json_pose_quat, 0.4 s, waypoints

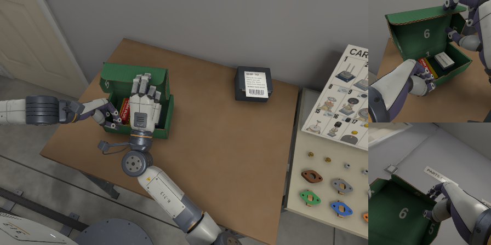R 549 -41 984, 96 21 -19, 18 4 98, 34, tips 15 25 125, 26 74 125, 5 74 125, -10 41 61, -22 40 55. L 455 38 861, -4 -54 -84, -100 -5 8, 0, tips 17 -38 124, 23 -50 125, 5 -49 123, -10 -43 55, -23 -41 50. Camera 189 -283 1513, 47 16 -87, 34 -94 1
{"right": {"position": [0.549, -0.041, 0.984], "rotation": [0.398, 0.482, 0.602, 0.497], "gripper": 0.034, "thumb": [0.015, 0.025, 0.125], "index": [0.026, 0.074, 0.125], "middle": [0.005, 0.074, 0.125], "ring": [-0.010, 0.041, 0.061], "little": [-0.022, 0.040, 0.055]}, "left": {"position": [0.455, 0.038, 0.861], "rotation": [0.220, 0.704, -0.652, 0.176], "gripper": 0.000, "thumb": [0.017, -0.038, 0.124], "index": [0.023, -0.050, 0.125], "middle": [0.005, -0.049, 0.123], "ring": [-0.010, -0.043, 0.055], "little": [-0.023, -0.041, 0.050]}}

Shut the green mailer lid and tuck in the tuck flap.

{"right": {"position": [0.559, -0.041, 0.959], "rotation": [0.369, 0.508, 0.631, 0.456], "index": [0.020, 0.072, 0.124], "middle": [0.009, 0.074, 0.124], "ring": [-0.010, 0.041, 0.065], "little": [-0.022, 0.040, 0.058]}, "left": {"position": [0.453, 0.035, 0.848], "rotation": [0.233, 0.703, -0.649, 0.172], "thumb": [0.019, -0.070, 0.109], "index": [0.019, -0.036, 0.118], "middle": [0.004, -0.037, 0.116], "ring": [-0.010, -0.044, 0.055], "little": [-0.022, -0.041, 0.051]}}
